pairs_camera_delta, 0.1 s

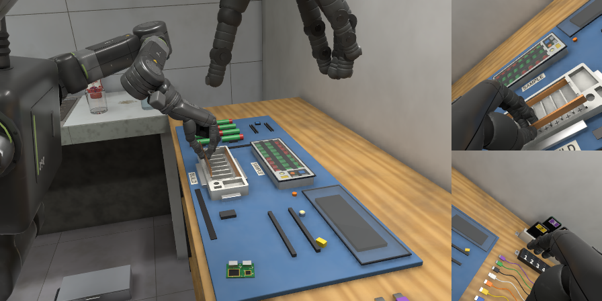R 47 -80 339, 5 91 41, 98 -13 17, 96, tips 15 -12 123, 21 106 124, 4 106 125, -13 107 122, -28 104 102. L -50 6 824, 12 90 41, -96 21 -18, 0, tips 15 -40 124, 24 -53 125, 6 -54 125, -10 -43 56, -22 -42 51. Base. Camera 407, -5 -91 -41

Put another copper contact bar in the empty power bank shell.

R: position x=+0 y=+0 z=+0 rotation rx=-0.1 ry=+0.0 rz=+0.0 thumb thumb_x=+0 thumb_y=+0 thumb_z=+0 | L: position x=+0 y=+1 z=+1 rotation rx=-0.3 ry=+0.1 rz=-0.2 thumb thumb_x=+3 thumb_y=-16 thumb_z=-6 index index_x=-2 index_y=+9 index_z=-4 middle middle_x=+0 middle_y=+8 middle_z=-4 ring ring_x=+0 ring_y=+0 ring_z=+0 little little_x=+1 little_y=+0 little_z=+0 | base forward=+0 left=+0 turn_left=+0.0
